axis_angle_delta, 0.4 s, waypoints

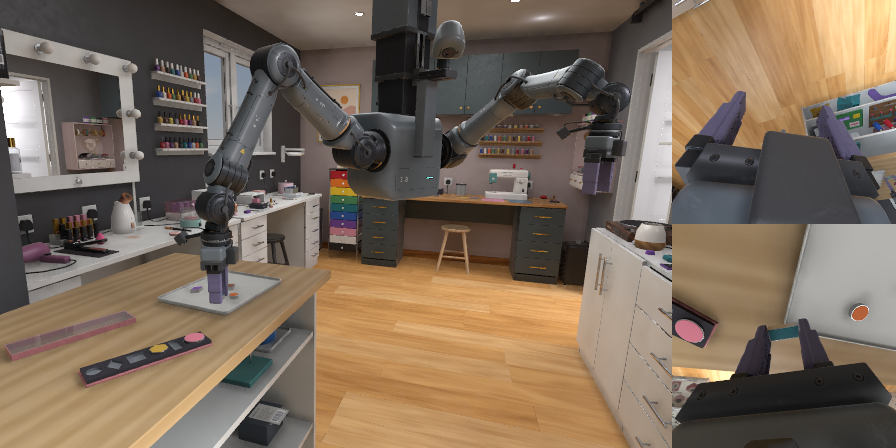R 58 -692 54, 0 0 -100, -75 66 0, 37. L 592 49 311, 0 0 -100, 0 -100 0, 94. Base. Camera 914 -1077 401, -74 65 -19, 66 75 2

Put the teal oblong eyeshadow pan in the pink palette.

right position: 6.4 -8.7 0.0; rotation: 0.00 0.00 1.00 25.1; gripper: 3.5
base: 0.0 0.0 0.0
